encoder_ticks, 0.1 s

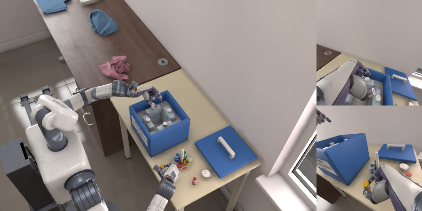R joints 5 35 -15 118 59 -58 33, 470 -114 81, -11 69 -71, 99 15 0, 9, tips 15 29 124, 16 60 126, 7 45 63, -10 42 56, -22 42 51. L joints 43 39 -30 125 33 -81 97, 580 132 290, 38 -66 -65, -87 -50 0, 20, tips 15 -22 124, 15 -71 125, 6 -43 74, -10 -41 66, -21 -39 59. Torso joints 636. Base. Camera 62 -807 1557, 31 56 -77, 87 -49 -1
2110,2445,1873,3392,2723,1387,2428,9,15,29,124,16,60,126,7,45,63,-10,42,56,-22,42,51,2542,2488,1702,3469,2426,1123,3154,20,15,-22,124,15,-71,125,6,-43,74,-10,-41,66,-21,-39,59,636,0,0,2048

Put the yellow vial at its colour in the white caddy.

2191,2428,1871,3304,2733,1380,2427,0,17,44,120,18,46,121,7,45,63,-10,42,57,-22,42,51,2542,2488,1702,3469,2426,1123,3153,20,16,-23,124,15,-71,125,6,-44,74,-10,-41,65,-21,-39,59,636,0,0,2048
